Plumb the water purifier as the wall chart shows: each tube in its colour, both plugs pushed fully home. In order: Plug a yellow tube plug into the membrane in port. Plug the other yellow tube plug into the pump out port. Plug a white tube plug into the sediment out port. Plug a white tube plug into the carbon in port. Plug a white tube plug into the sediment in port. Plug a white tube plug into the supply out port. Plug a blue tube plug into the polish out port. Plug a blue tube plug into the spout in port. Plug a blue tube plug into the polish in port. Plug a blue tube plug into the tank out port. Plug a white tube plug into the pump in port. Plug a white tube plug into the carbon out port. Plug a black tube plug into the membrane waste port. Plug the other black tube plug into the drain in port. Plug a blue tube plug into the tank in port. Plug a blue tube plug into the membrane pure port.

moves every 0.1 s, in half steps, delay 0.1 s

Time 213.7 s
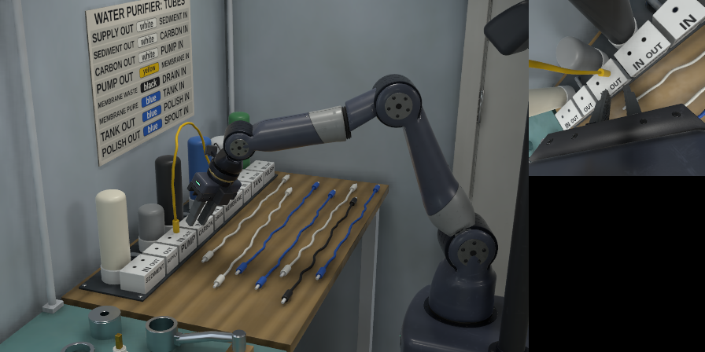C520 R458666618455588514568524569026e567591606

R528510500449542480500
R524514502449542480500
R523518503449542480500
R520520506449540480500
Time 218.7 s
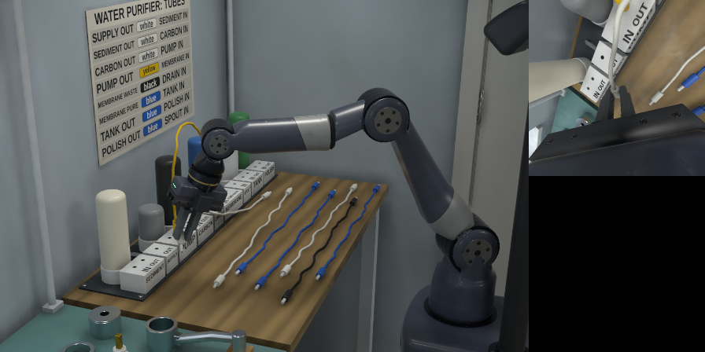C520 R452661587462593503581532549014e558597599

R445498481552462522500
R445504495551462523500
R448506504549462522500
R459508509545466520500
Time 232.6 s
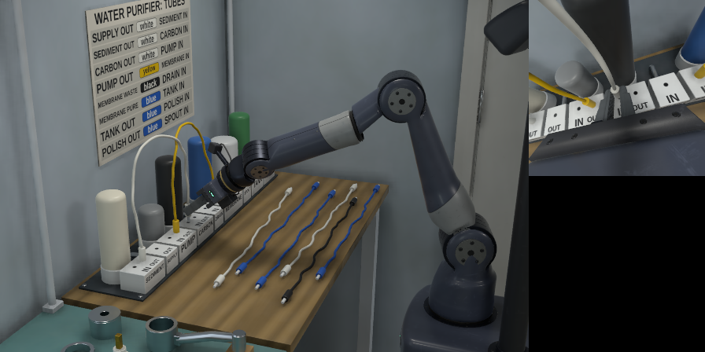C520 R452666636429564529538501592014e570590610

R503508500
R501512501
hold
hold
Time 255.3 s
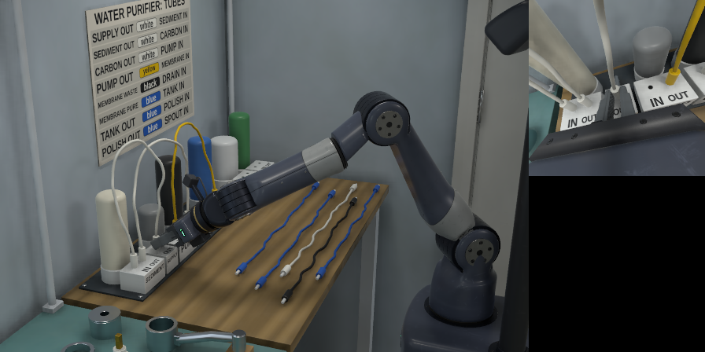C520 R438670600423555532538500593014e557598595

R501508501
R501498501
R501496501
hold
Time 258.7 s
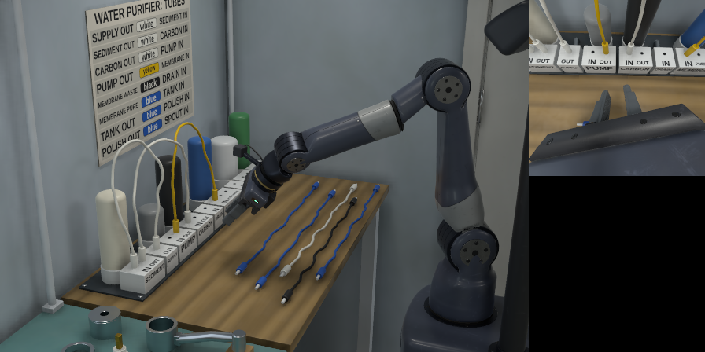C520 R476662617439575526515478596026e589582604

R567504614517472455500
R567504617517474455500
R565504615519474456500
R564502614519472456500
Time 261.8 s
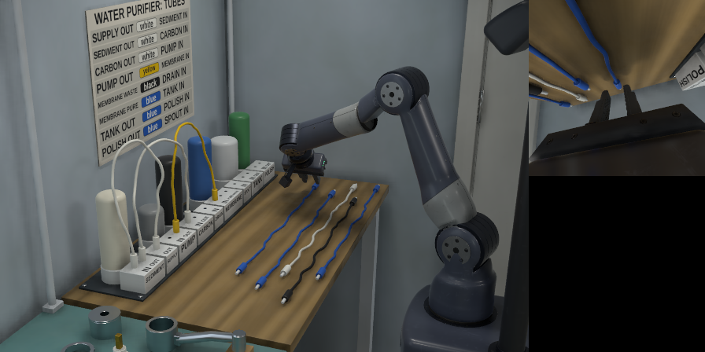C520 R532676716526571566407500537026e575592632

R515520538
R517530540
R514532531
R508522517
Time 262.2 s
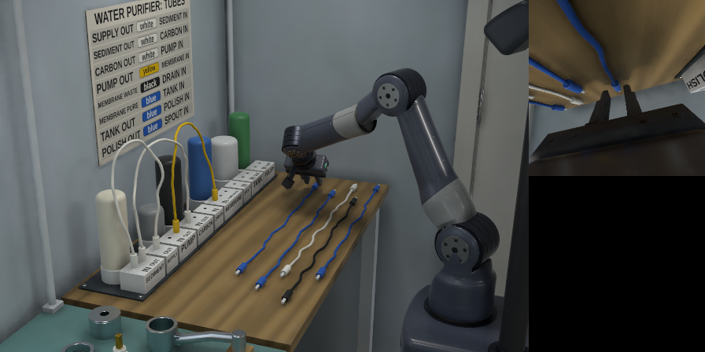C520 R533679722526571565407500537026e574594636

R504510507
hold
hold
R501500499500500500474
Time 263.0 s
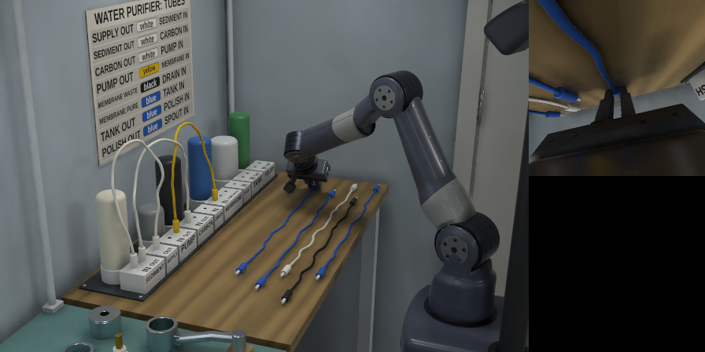C520 R535684725526571566407500537014e573595639

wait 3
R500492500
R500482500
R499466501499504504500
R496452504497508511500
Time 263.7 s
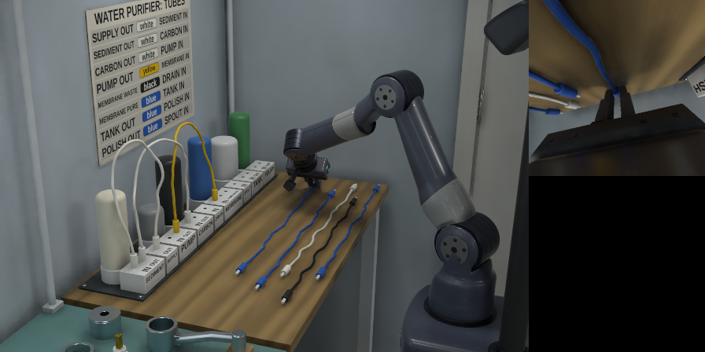C520 R535681725526571565407500537013e574595638

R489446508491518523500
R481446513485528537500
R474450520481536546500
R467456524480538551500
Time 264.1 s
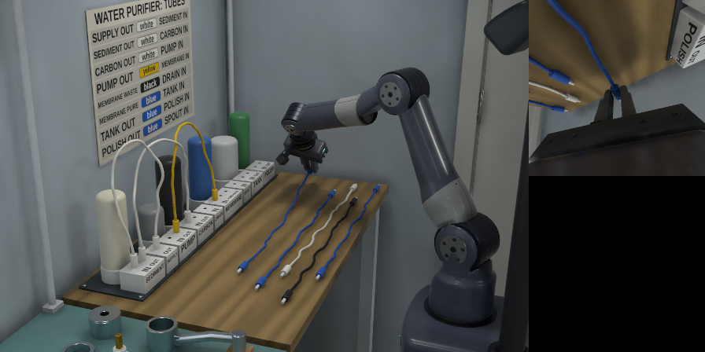C520 R531670727519581555416484552016e577594638

R460466525478538552500
R457470528478540552500
R454476528478540552500
R452482528478540552500
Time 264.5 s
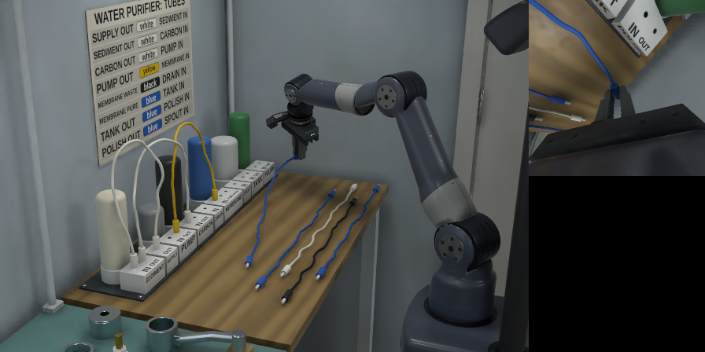C520 R523663732502592539441469575014e577597645

R449488528480538551500
R449494528480538551500
R445498526480540554500
R445502526478540555500
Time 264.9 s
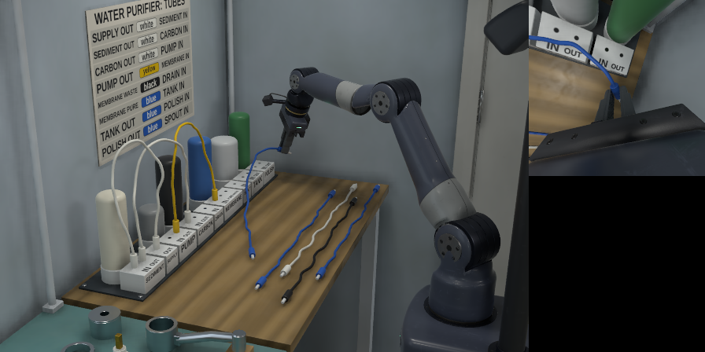C520 R510661739472593526485469594014e576603653

R447506523480540554500
R452508519481540552500
R460508514483536548500
R473508510484530541500
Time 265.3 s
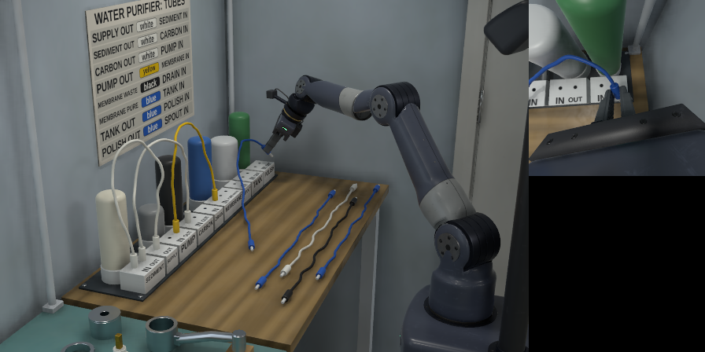C520 R499662744445580524523487596014e576606658

R484504507488522528500
R491502503494514517500
R494500500497506508500
hold
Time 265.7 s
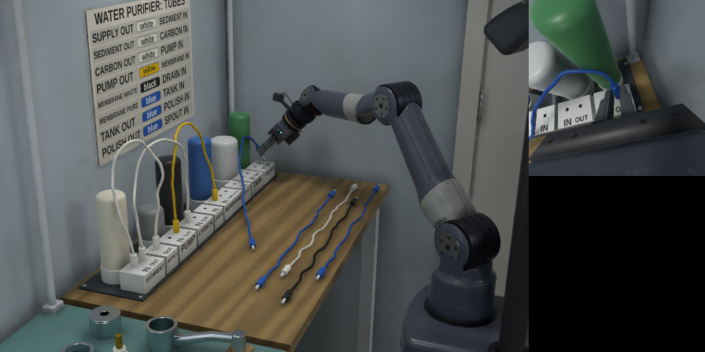C520 R495664745435571527538500593014e578606658

hold
hold
hold
hold
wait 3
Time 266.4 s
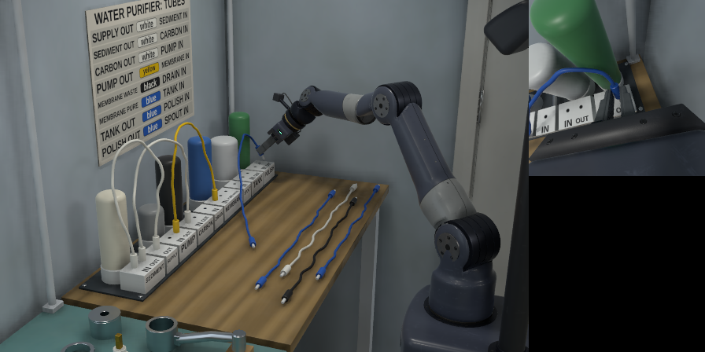C520 R495664745435571527538500593014e578606658

R501498499500500503500
R501500499503500509500
R501500499507500516500
R500498497510500527500
R501498499512500535500
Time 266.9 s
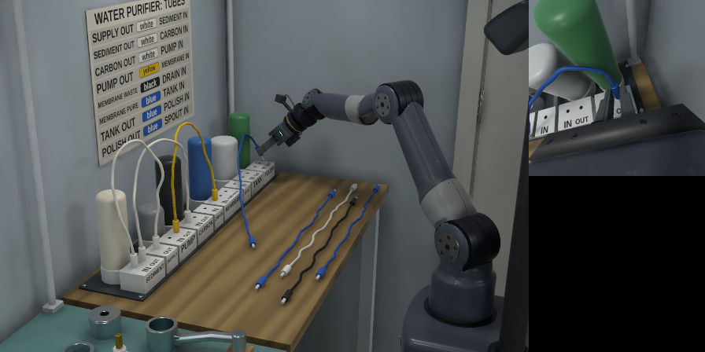C520 R495664745430566528538500593014e579605658

R503500500515502538500
R501500499515502536500
R500500500512500533500
R500498500511500528500
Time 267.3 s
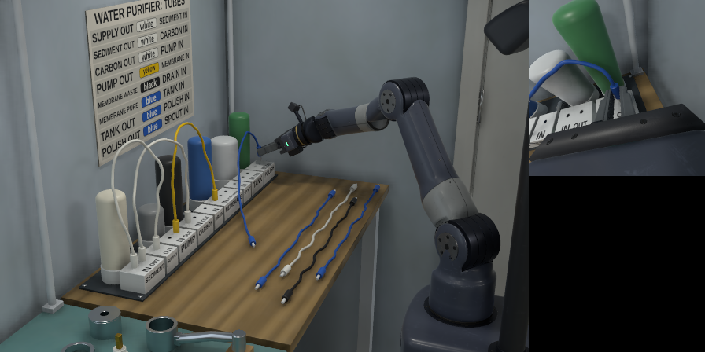C520 R495664745416542534538501592014e582603657

R500498500510500521500
R500496500506500514500
hold
R501498499
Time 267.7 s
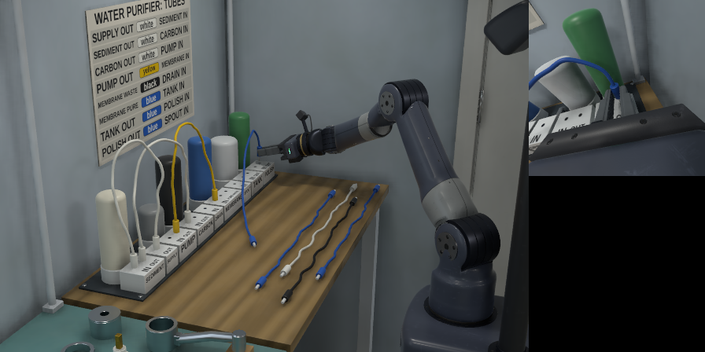C520 R495664745410525536538502593014e582605660

R500498497501500501500
hold
hold
R501498499
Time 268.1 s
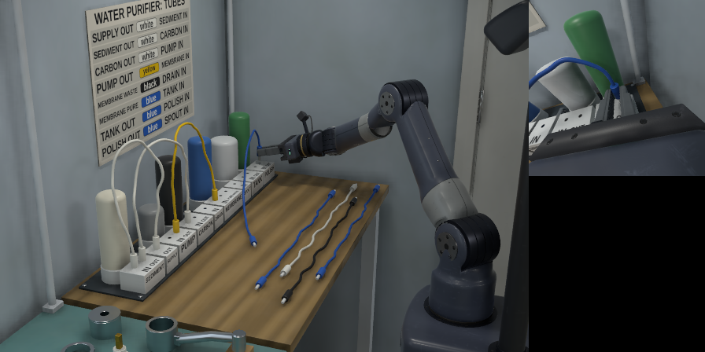C520 R495664745410524536538502593014e582605660

hold
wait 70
R500502500
R499508501
R500508500
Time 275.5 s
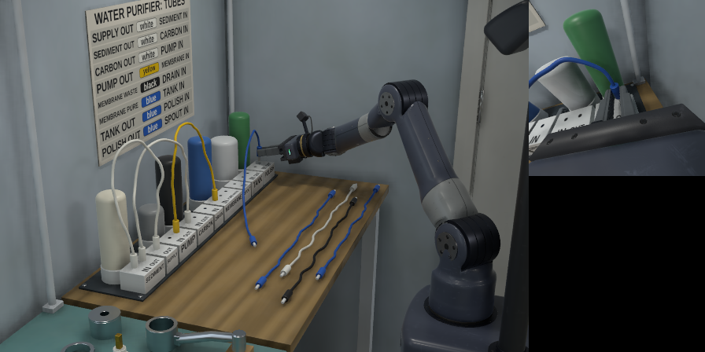C520 R494664745410524536538502593014e582605660

R501506499
R501506499
R501506499
R501510499
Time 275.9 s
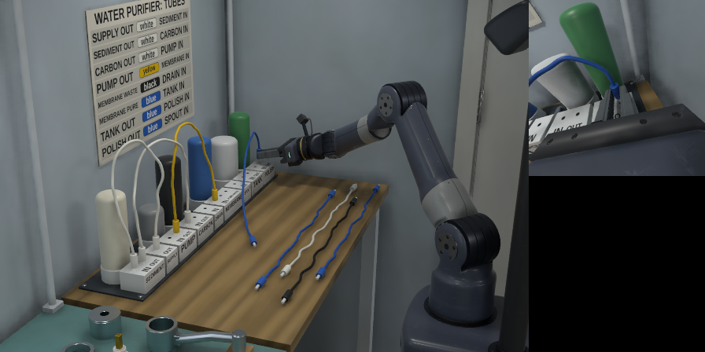C520 R494666745410524536538502593014e581606661

R501514499
hold
R500516500
hold
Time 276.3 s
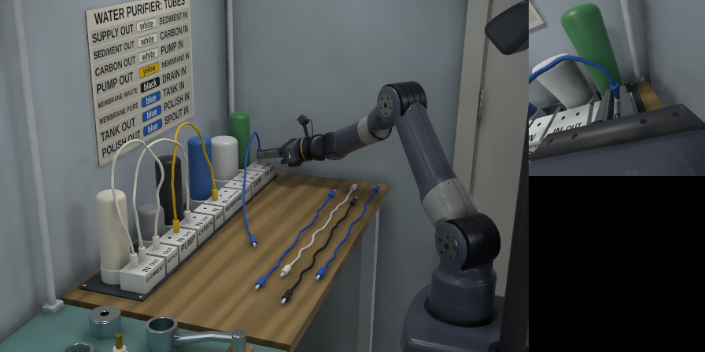C520 R494666745410522537538501593014e581606661

hold
hold
hold
R501508499
R503500497
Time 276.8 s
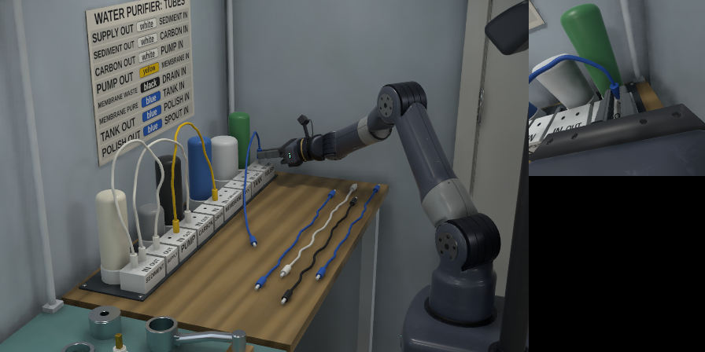C520 R494666745410522536538501593014e581606661

hold
hold
R500500500
R500502500
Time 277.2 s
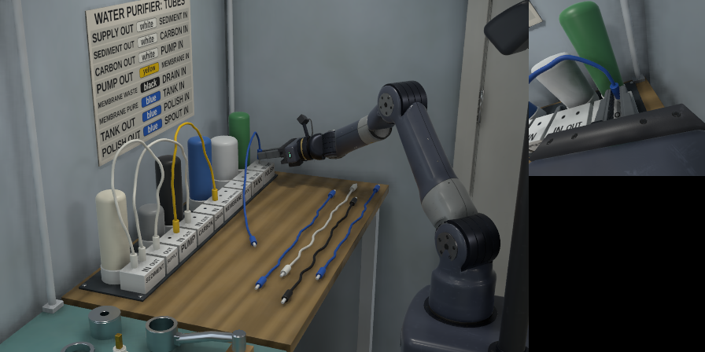C520 R495666745410524536538502593014e581606661

R500508500
R500512500
hold
hold
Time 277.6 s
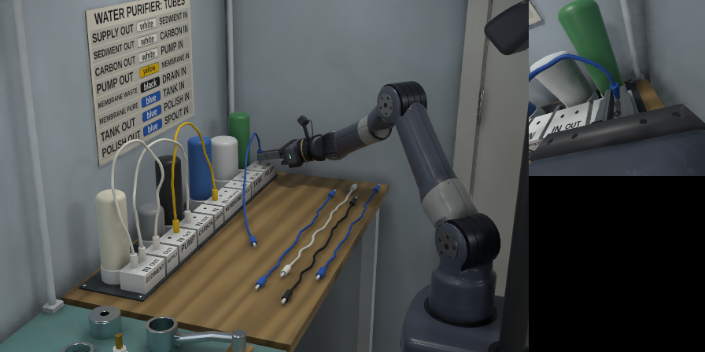C520 R495667745410524536538502593014e581606661

hold
R500510500
R501514499
hold
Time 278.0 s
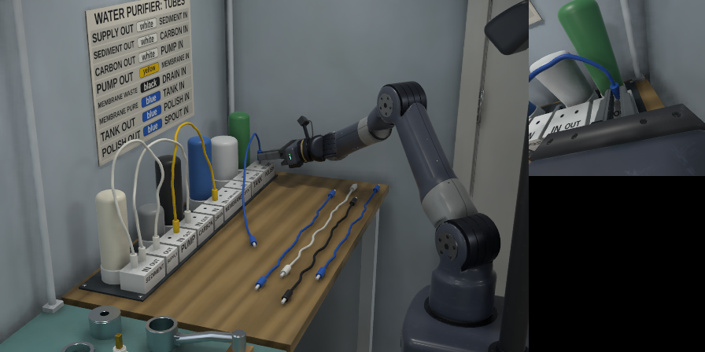C520 R495667745410524536538502593014e581606661

R501508499
hold
hold
R500504500
R500500500497500497512
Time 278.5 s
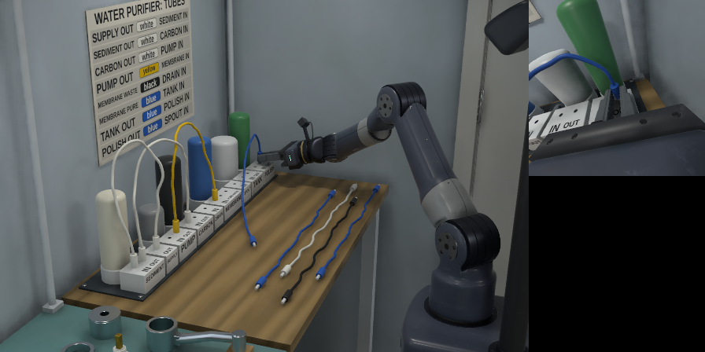C520 R495668745410523536538501593014e581607662

R501498499
hold
hold
hold
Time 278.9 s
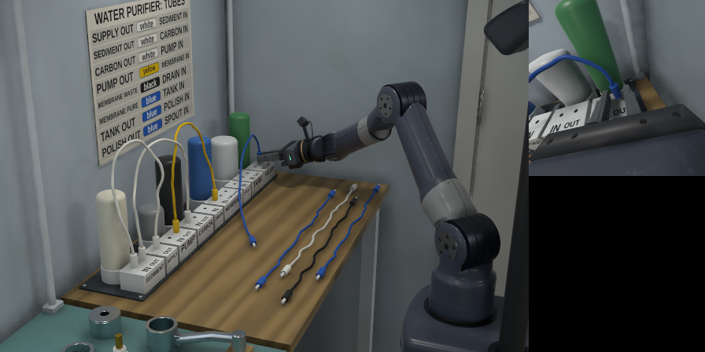C520 R495668745410525536538502593026e581606661

R500498500497500491500
R500498500493500482500
R500498497490500473500
R500496497489500469500
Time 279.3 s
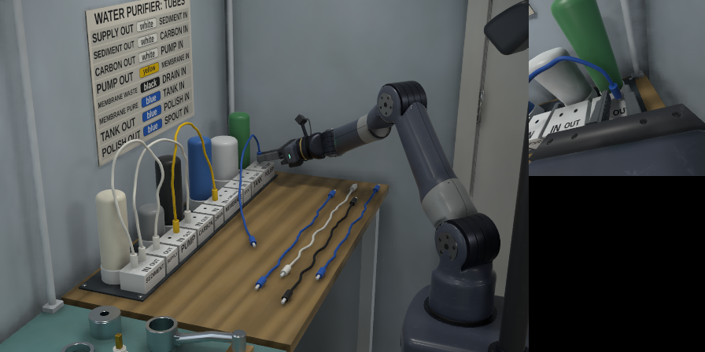C520 R495668745412532535538502593026e581605660

R501496499488500467500
R501498499486500466500
R501498499486500466500
R501498499489500469500
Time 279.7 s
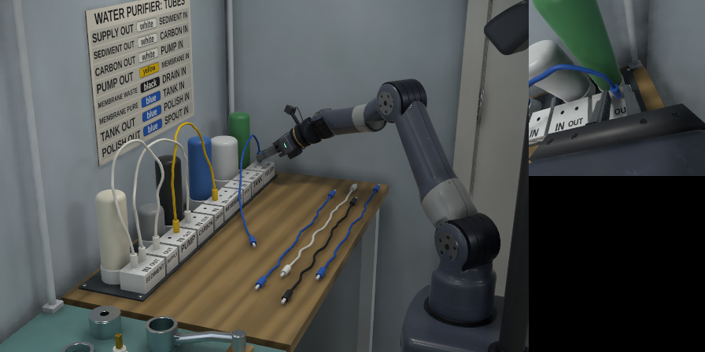C520 R495668745422555531538501593026e580604658

R503500500492500477500
R503498500494500486500
R501498499496500493500
hold
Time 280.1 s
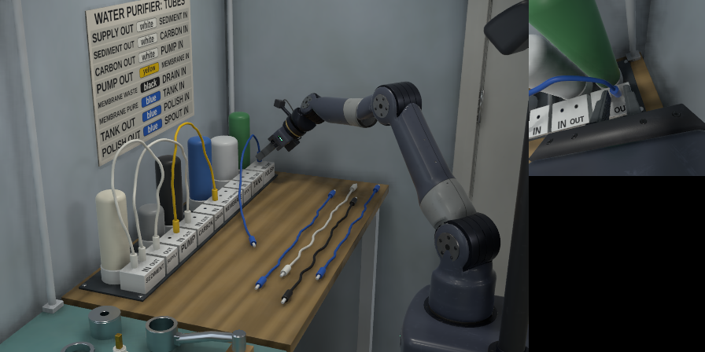C520 R495668745434570527538500593026e578606659

R501500499500500500500
hold
hold
R501498499500500500474
hold
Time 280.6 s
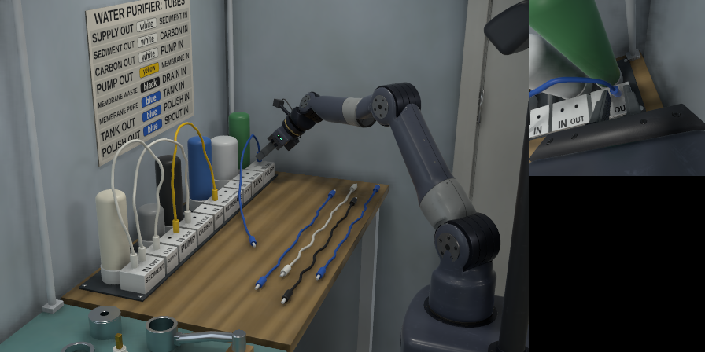C520 R495668745434571527538500593026e577606659

hold
hold
hold
hold
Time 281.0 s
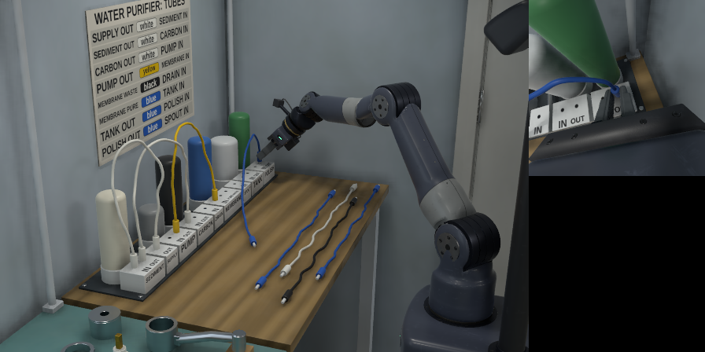C520 R495668745435571527538500593014e577606659

R501508499
R501516499
R499524499
R499530499
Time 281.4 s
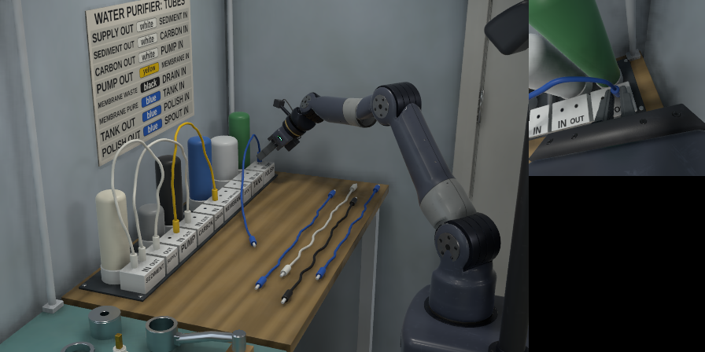C520 R495668745434570527538500593014e577606659

hold
hold
R500508500
R501498499
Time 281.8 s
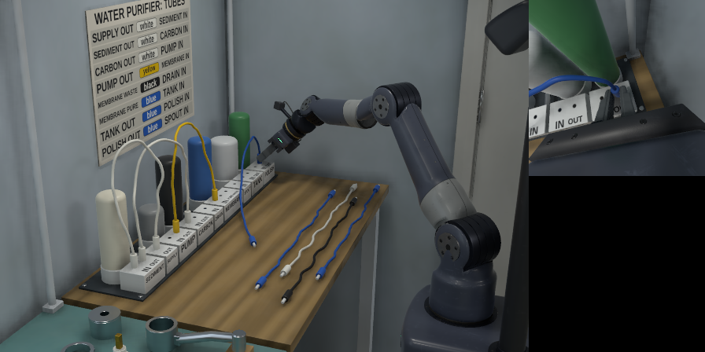C520 R495669745433569527538500592014e577606659

R501494499
hold
hold
hold
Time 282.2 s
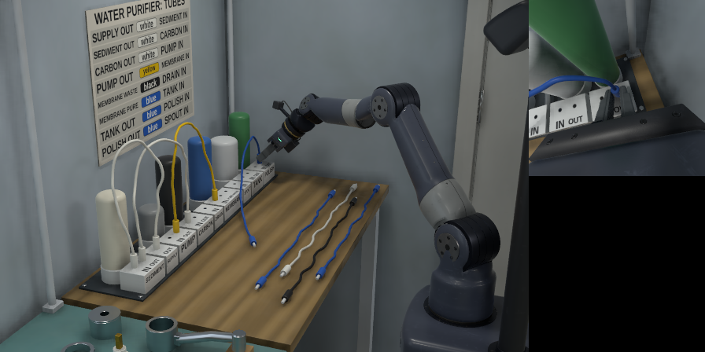C520 R495669745435571526538500593014e577607659

hold
R503490497
hold
hold
R503490497501500501512
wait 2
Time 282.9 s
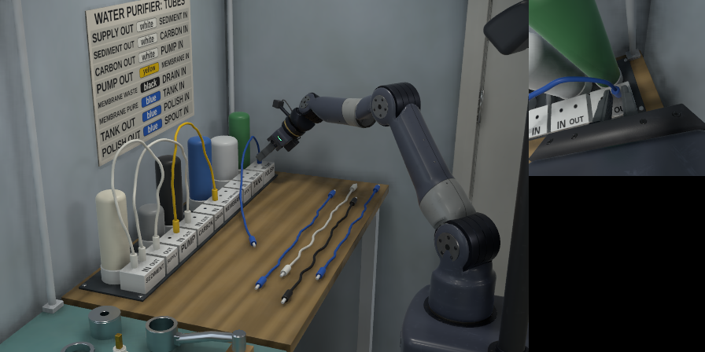C520 R495668745435571527538500592023e577606659

hold
hold
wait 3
R501502499
hold
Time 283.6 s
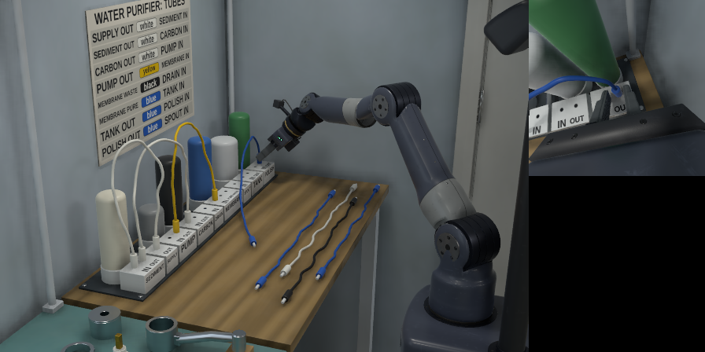C520 R495668745435571527538500592026e577606659

hold
hold
R513492490
R527484479
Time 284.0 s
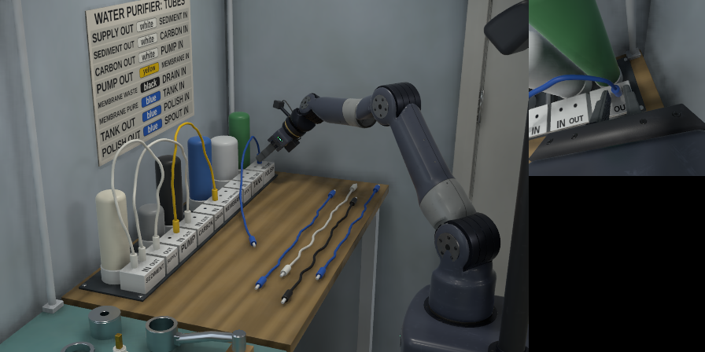C520 R495669745435571527538500593026e577606659

R543472452499502499500
R549470421494504494500
R535476390483510489500
R514488371471516478500
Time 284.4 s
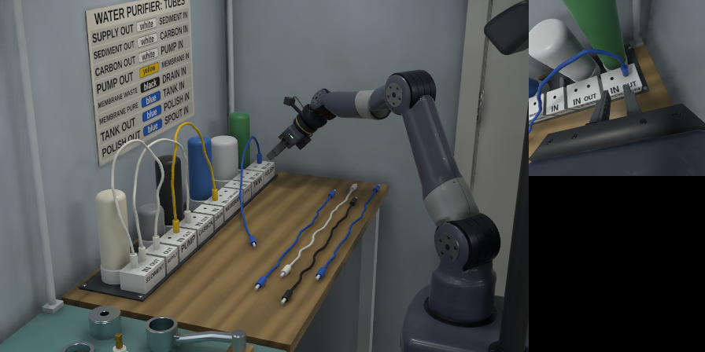C520 R504664732437573526541502591026e583597650

R493500364458524468500
R482508364451530461500
R475512365450532460500
R470512367448532461500
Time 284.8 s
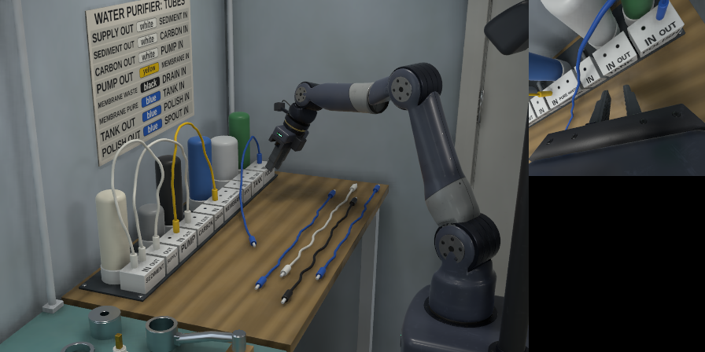C520 R502664703460591510559517579026e583591637

R470512367447530460500
R469512368447530460500
R469514365447532460500
R470516367447532460500
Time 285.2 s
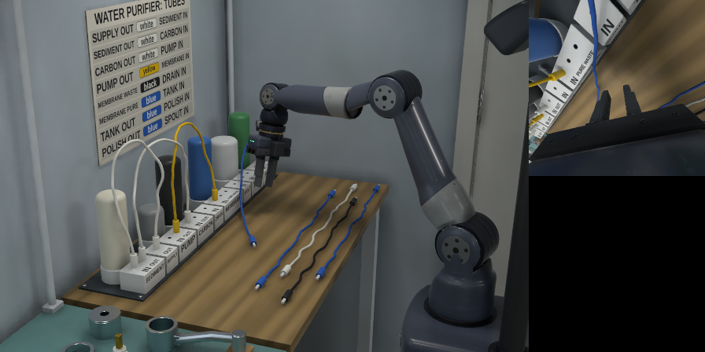C520 R497666678485598484579522558026e572595635

R473520375448532461500
R476524387448532461500
R483526414452528466500
R488524439458524471500
